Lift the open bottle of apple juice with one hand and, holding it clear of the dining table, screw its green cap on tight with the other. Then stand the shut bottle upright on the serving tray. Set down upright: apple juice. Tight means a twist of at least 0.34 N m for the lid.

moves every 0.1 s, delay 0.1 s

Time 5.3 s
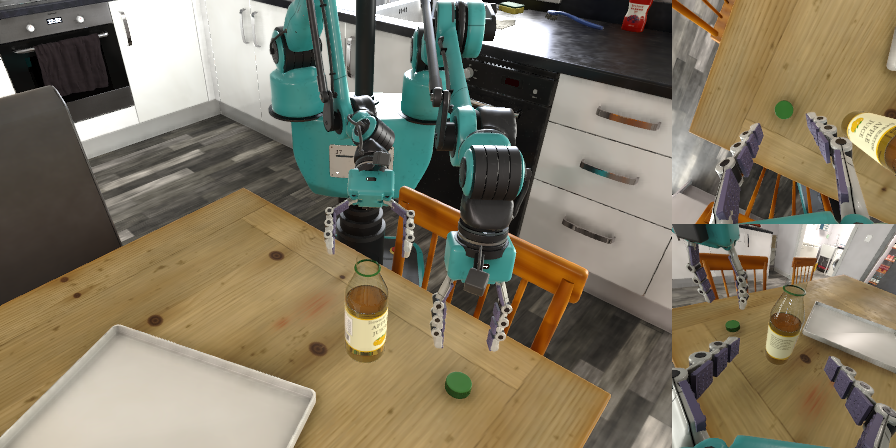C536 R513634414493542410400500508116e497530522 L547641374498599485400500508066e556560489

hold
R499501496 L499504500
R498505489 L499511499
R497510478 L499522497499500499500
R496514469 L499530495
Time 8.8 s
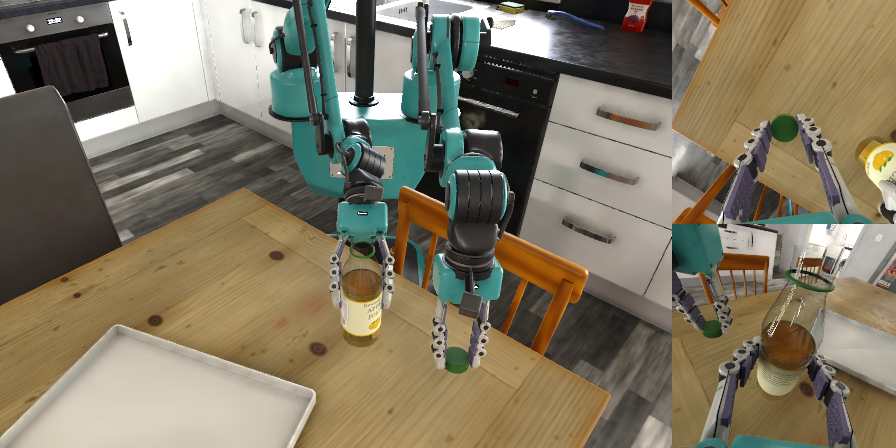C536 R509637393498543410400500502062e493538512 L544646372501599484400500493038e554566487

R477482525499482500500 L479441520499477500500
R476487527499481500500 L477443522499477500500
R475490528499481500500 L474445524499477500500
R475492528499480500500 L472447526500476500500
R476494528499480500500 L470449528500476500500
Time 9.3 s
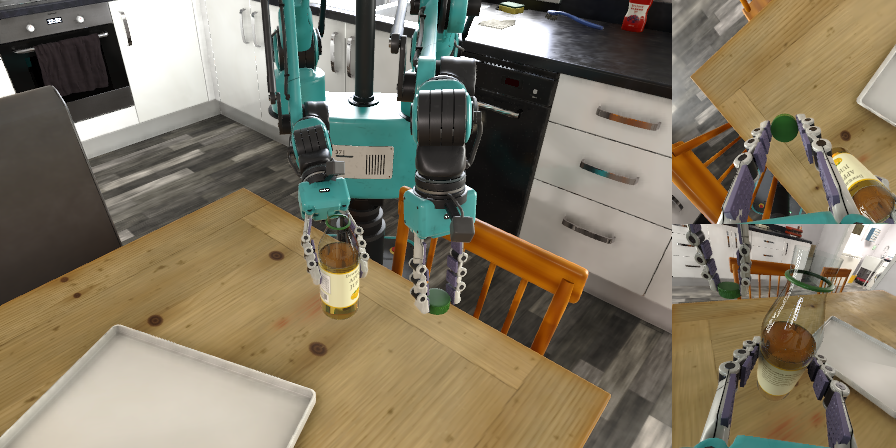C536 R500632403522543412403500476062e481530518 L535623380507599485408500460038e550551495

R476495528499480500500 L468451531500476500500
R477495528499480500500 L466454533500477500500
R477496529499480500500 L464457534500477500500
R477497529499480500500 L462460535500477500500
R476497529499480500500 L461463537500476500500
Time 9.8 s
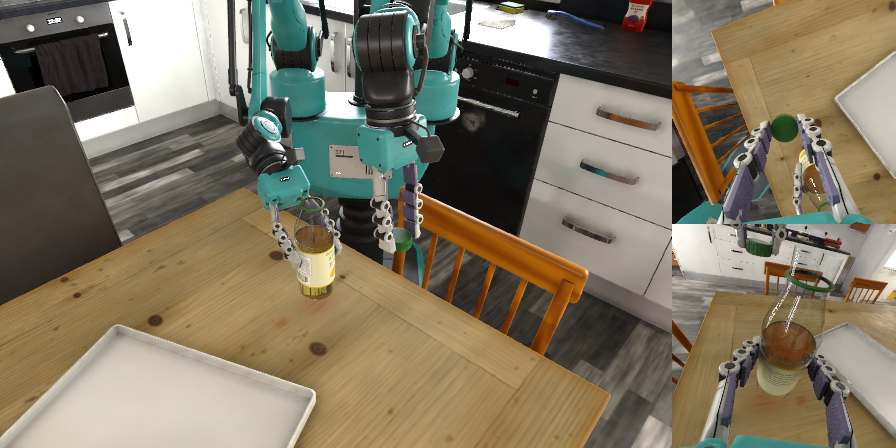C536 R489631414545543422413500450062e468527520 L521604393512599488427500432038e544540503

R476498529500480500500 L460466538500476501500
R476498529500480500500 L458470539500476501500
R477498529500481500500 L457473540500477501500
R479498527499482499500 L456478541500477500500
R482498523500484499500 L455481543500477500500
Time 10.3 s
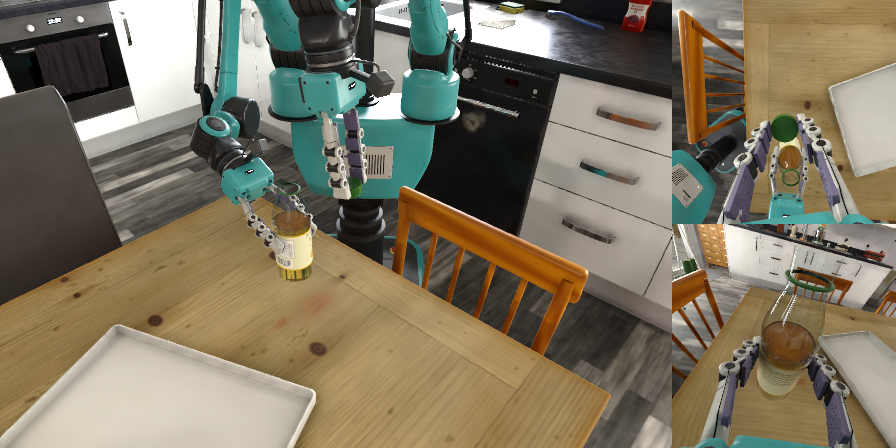C536 R479631425565542437430500428062e457528521 L503591408514599492454500411038e537534511

R486499518500488500500 L455486543500476500500
R491499513500491500500 L455490543501477501500
R495498509 L457494541501478501500
L461497538501480501500
L469499530500484500500
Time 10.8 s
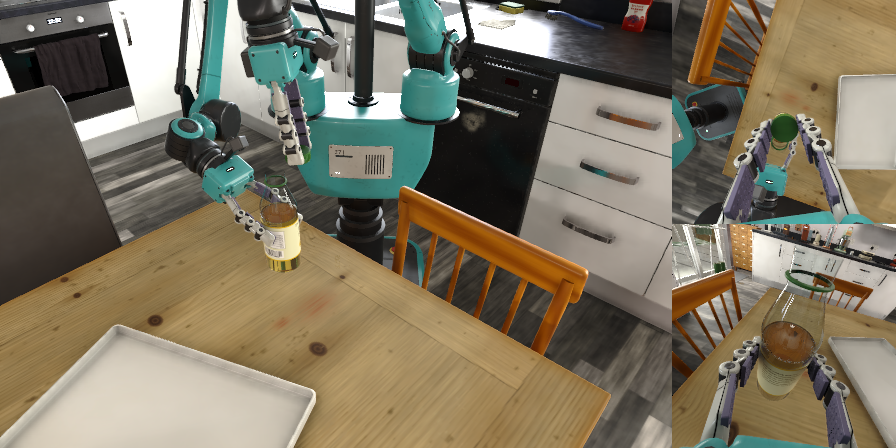C536 R474631431574542447441500419062e450530521 L484587424516599497485500401038e530531517

L478500523500488500500
L488500513
L495499507
hold
hold
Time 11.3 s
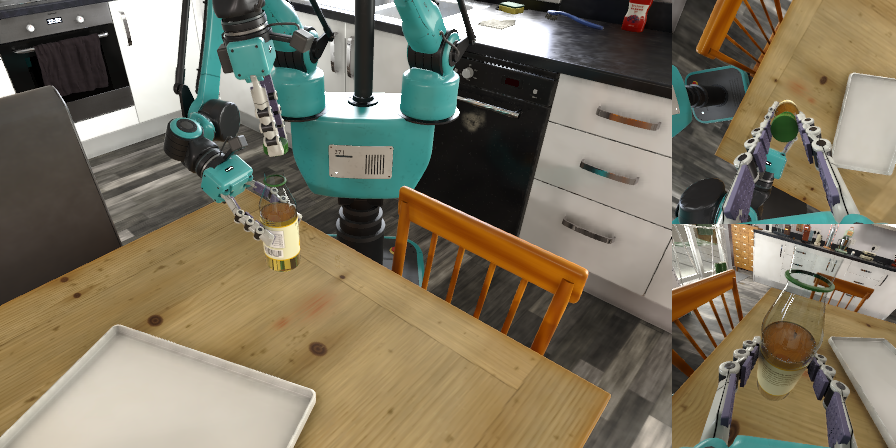C536 R474631431574542447442500419062e450530522 L476587431516599500498500400038e527531520

hold
hold
hold
L502498501
R503498501 L503498501
L504498501
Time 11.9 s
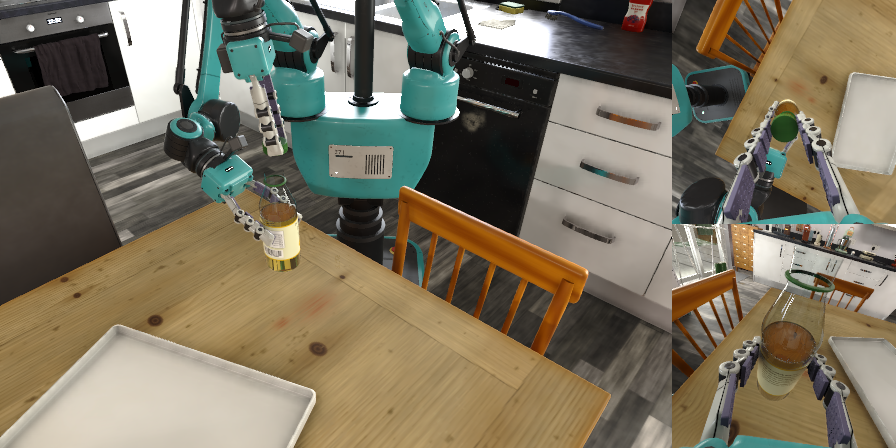C536 R474631431574542447442500419062e450530522 L476587431516599500498500400038e527531520

hold
hold
hold
L499505501
L497512501
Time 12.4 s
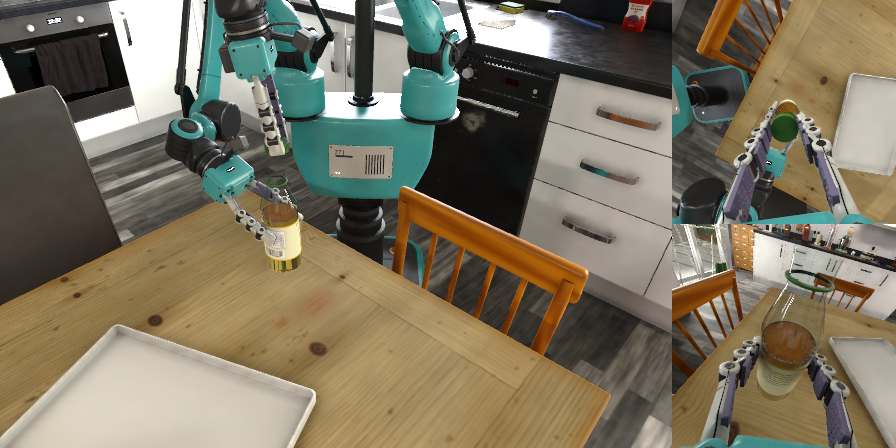C536 R474631431574542447442500419062e450530521 L476587431516599500498500400038e527531520

L496520501500500501500
L496524501
L498522501
L500518501
L501513501
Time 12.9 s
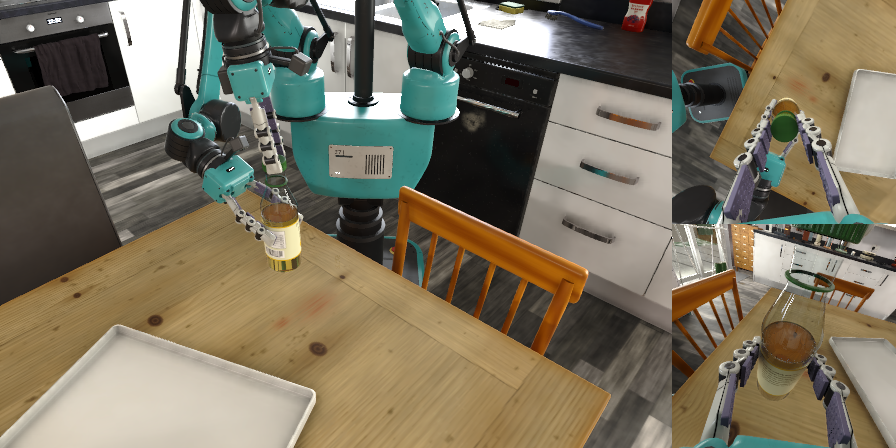C536 R474631431574542447442500419062e450530521 L474596431516599500498500400038e526531520

L501511501500501500500
L501506501500507500500
L501503501500516500500
L501500501500528501500
L501499501500540501500
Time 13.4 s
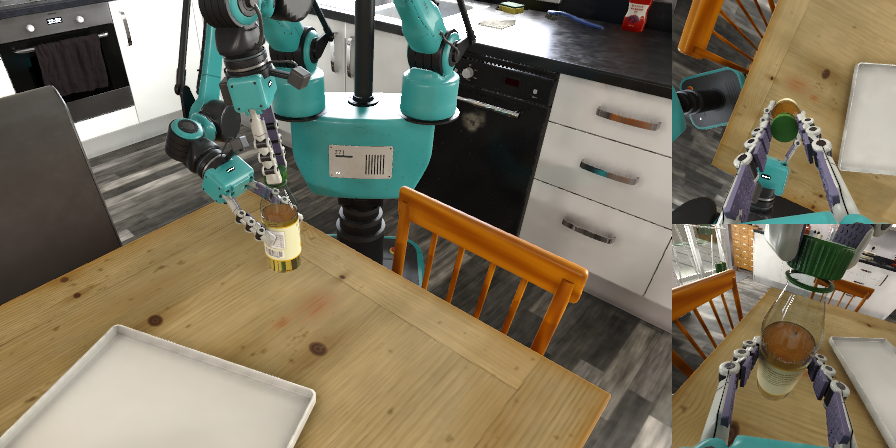C536 R474632431574542447442500419062e450530521 L474600431516599498488500401038e526531520

L501499500500551501500
L501499500500559501500
L500500500500564501500
L500500500500566501500
L500499501499567501500
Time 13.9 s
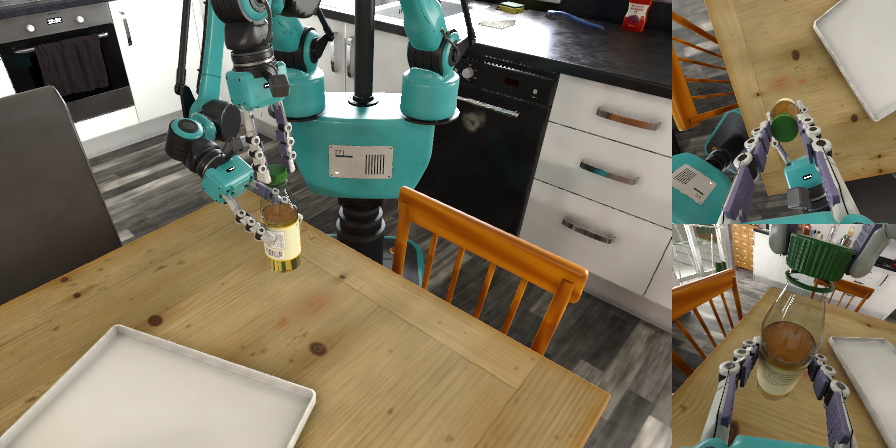C536 R474632431574542447442500419062e450530521 L474600431510599488422501437038e529526525

L500499501499567501500
L500499501499567501500
L500500501500567501500
L500500501500567501500
L500500501500567501500
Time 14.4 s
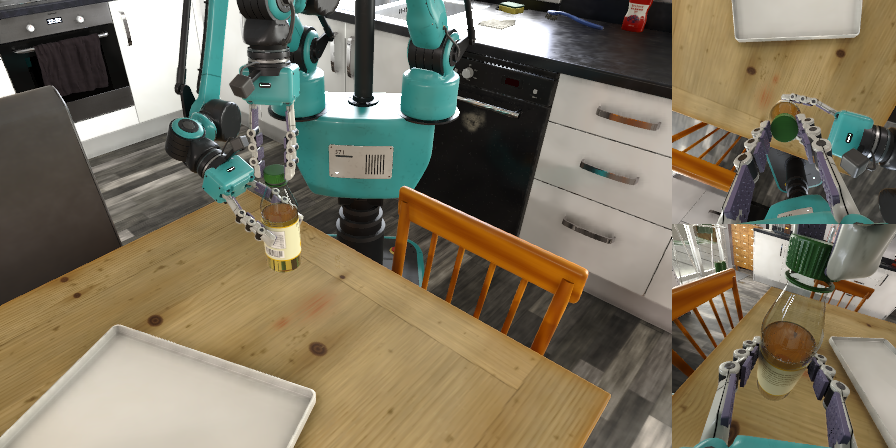C536 R474632431573542447442499419062e450530521 L474600431498599485402501518038e534521529

L500499502500567501500
L500499502500567501500
L500499502500567501500
L500500502500567501500
L501500502500567501500
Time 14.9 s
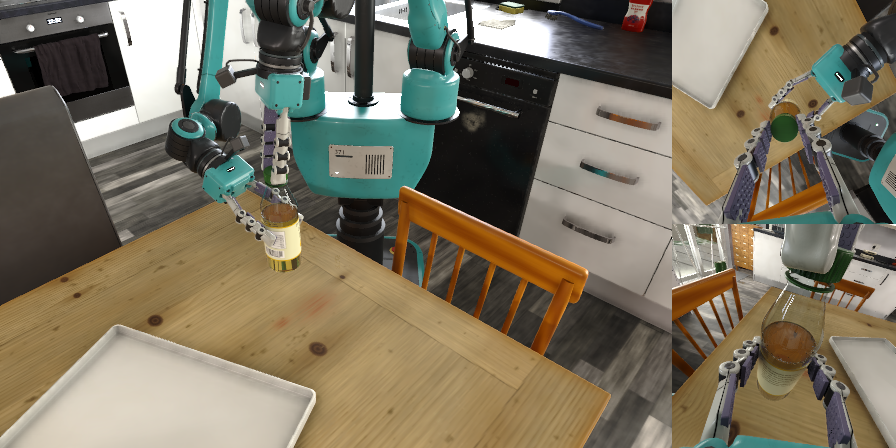C536 R474632431573542447442500419062e450530521 L474600431486599495467500594038e536522527

L501500502500567502500
L501499502500568501500
L501499502500568501500
L501499502500567501500
L501500502500566501500
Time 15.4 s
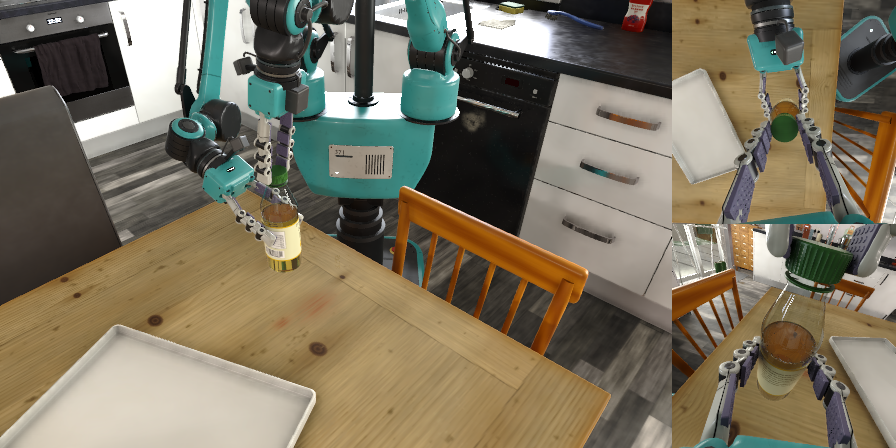C536 R474632431573542447441500419062e450530521 L474601431488599509559500581038e534527520

L502499502500561501500
L502499501500555501500
L501499501500546501500
L501499501500538501500
L501499501500530501500
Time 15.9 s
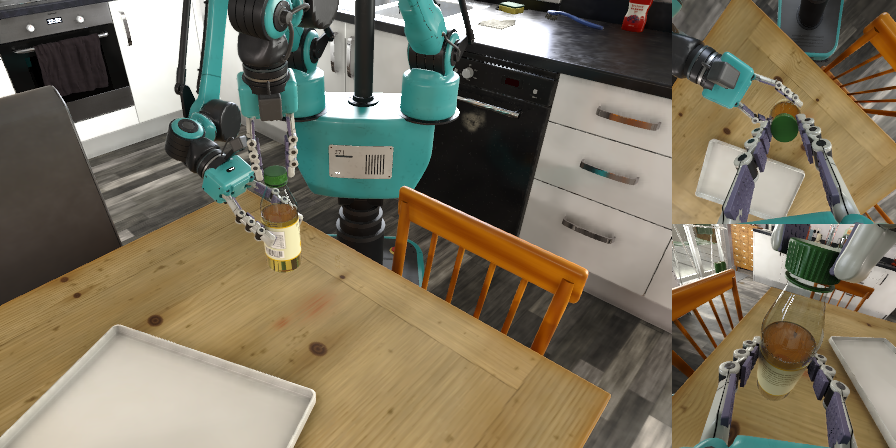C536 R474632431573542447441500419062e450530521 L474601431498599515599500514038e530533515

L502499501500523501500
L502499501500514501500
hold
hold
hold
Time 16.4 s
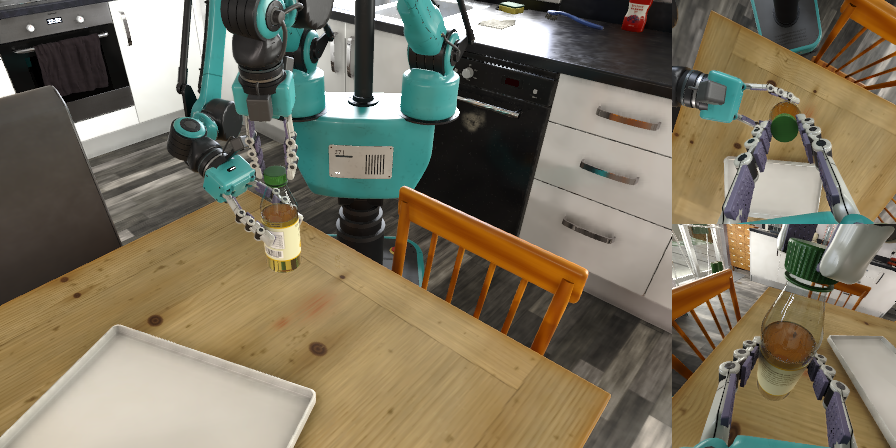C536 R474632431572542445440500420062e451530522 L474601431501599516600500491038e529535514

L500499501
hold
L500499501500503500521
hold
hold
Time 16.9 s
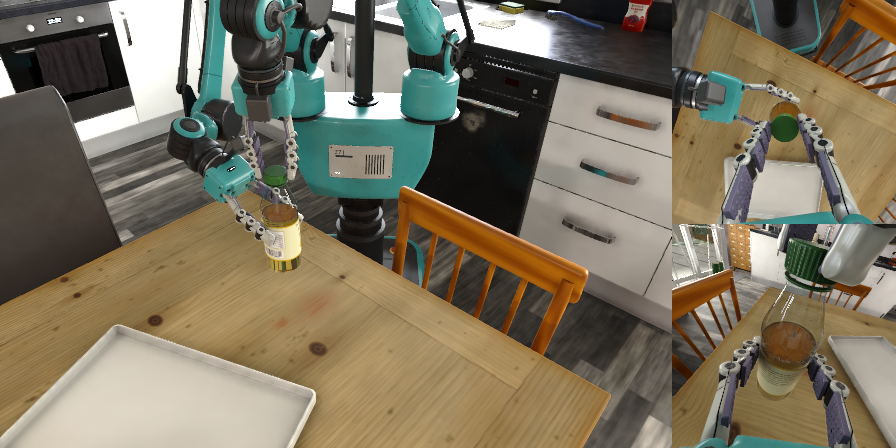C536 R474631431573542446441500419062e451530522 L474601431502599516599500490048e528535514

hold
L502493502
L502486503
L505476508500500501511
L510466515
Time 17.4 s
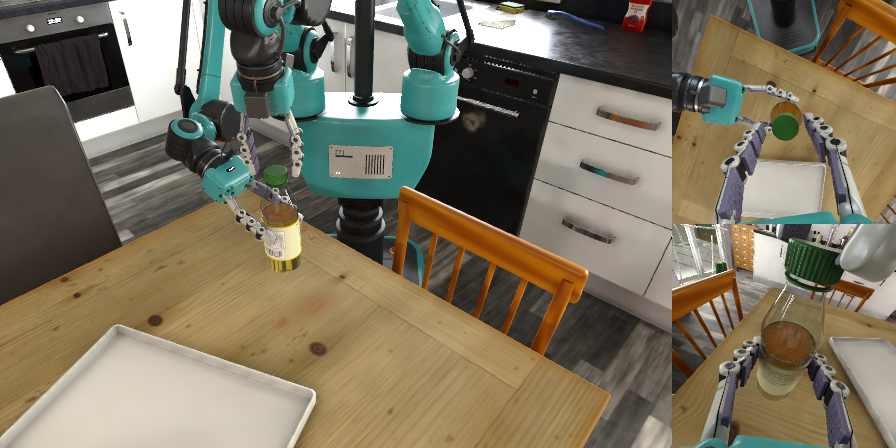C536 R474631431574542447442500419062e450530521 L474599432502599516599500488059e528535514

R499497497500501500500 L516463525500500500540
R496497491500504500500 L522467534500500500535
R490497479500508500500 L522477536500500500525
R483497467500513500500 L519486532
R477497455500517500500 L513492522
